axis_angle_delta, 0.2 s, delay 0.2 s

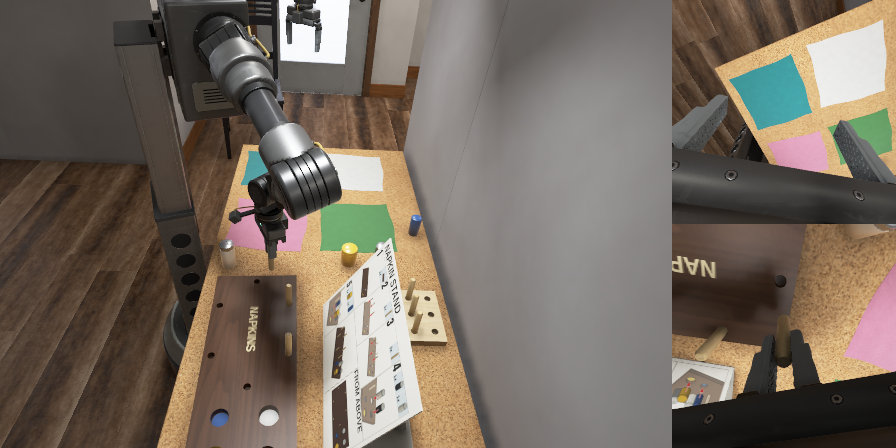R 106 -378 135, 0 0 -100, -8 100 0, 15. L 420 290 447, 0 0 -100, 57 -82 0, 110. Base. Camera -81 -1175 934, 32 69 -65, 92 -37 6

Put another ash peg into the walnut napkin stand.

right position: -4.4 0.3 -2.1; rotation: -0.34 -0.53 0.78 0.4; gripper: 0.0
left position: 0.0 0.0 0.0
base: 0.0 0.0 0.0
